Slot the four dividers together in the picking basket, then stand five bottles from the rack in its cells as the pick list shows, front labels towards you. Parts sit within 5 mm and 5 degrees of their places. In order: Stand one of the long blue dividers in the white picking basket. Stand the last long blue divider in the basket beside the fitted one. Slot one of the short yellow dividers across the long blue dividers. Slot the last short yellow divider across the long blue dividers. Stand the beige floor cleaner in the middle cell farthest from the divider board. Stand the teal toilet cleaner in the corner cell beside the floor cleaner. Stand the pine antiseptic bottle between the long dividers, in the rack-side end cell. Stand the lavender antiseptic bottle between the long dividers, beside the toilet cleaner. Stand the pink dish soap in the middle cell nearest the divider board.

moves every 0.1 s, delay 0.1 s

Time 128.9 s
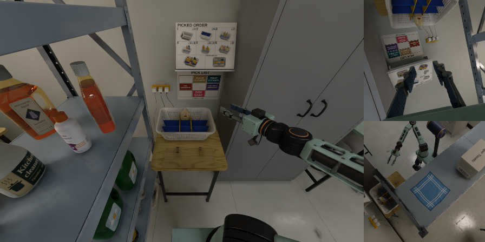C540 R556588376459520589409501458051e613559232 E500540

R509489485501500501500
R505495493
hold
hold
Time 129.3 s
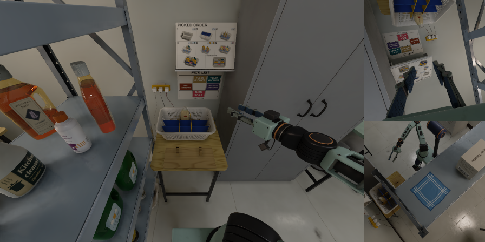C540 R560583368459518589409500458051e608558221 E500540

hold
hold
B499500500
B495500502
B487501504
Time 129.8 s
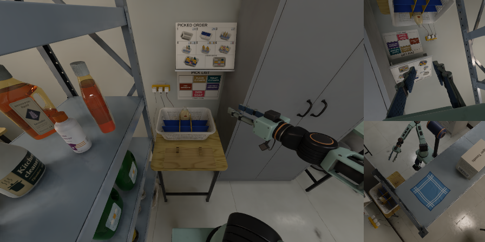C540 R560583369459518589409500458051e608558221 E500540

B478503507
B469504510
R499499499 B461504512
B454504514
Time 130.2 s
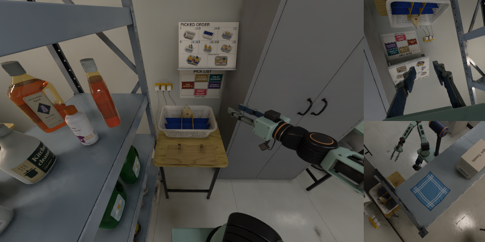C540 R560583369459518589409500458051e608558220 E500540

B447505517
B441505519
B437506520
B434506521
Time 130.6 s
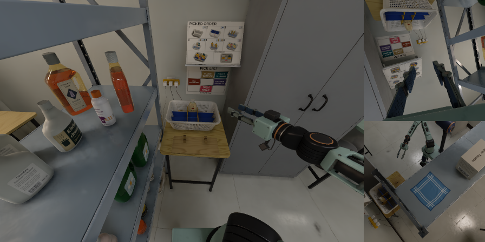C540 R560583369459518589409500458051e608558218 E500540

B432506522
B432506522
B433506521
B434506521
